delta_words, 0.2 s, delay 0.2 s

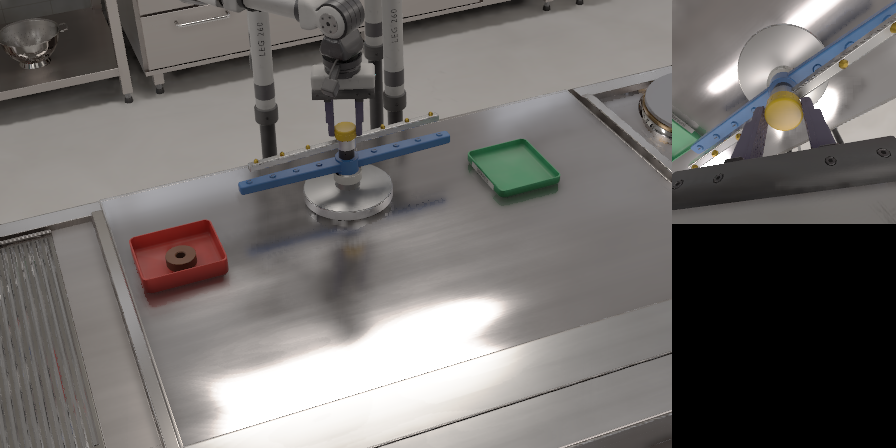R -27 1004 1632, 0 100 1, -100 0 2, 39. Camera 1152, -3 60 80, 100 4 0

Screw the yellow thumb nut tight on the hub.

R down 2 cw 41 tipleft 1 close 13
